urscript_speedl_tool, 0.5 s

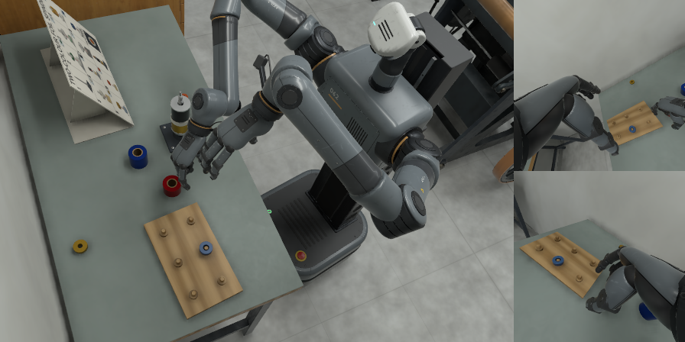R -16 1135 624, 24 95 -20, -75 4 -66, 36, tips 17 10 124, 27 82 125, 6 44 75, -13 41 66. L 57 822 521, 0 100 0, 83 0 56, 96, tips 17 13 122, 29 -106 123, 6 -107 125, -18 -107 121. Base. Camera 2058, 12 86 50, 99 -14 0

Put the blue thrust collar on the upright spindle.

speedl(in_tool([0.159, 0.099, 0.135, -0.02, -0.09, -0.01]), a=5) # right
rq_move(160) # right
set_thumb([0.000, 0.000, 0.000]) # right
set_index([0.000, 0.000, 0.000]) # right
set_middle([0.000, 0.000, 0.000]) # right
set_ring([0.000, 0.000, 0.000]) # right
speedl(in_tool([-0.001, 0.000, 0.000, 0.00, 0.00, 0.00]), a=5) # left
rq_move(0) # left
set_thumb([0.000, 0.000, 0.000]) # left
set_index([0.000, 0.000, 0.000]) # left
set_middle([0.000, 0.000, 0.000]) # left
set_ring([0.000, 0.000, 0.000]) # left
set_base([0.000, 0.000, 0.000])
